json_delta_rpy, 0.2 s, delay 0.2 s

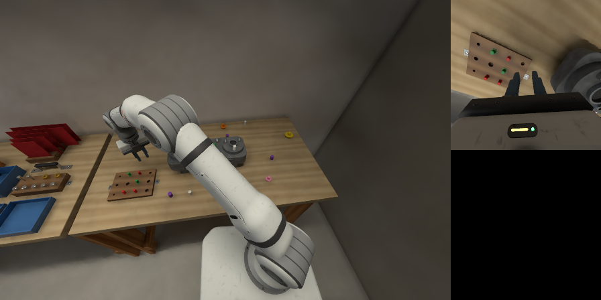R 485 509 135, 0 -1 -100, 58 -82 1, 25. Base. Head -3 49. Camera 1 146 725, 65 -3 -76, -5 -100 0

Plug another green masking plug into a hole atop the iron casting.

{"arm": {"position": {"x": -7.5, "y": 34.9, "z": -26.8}}}
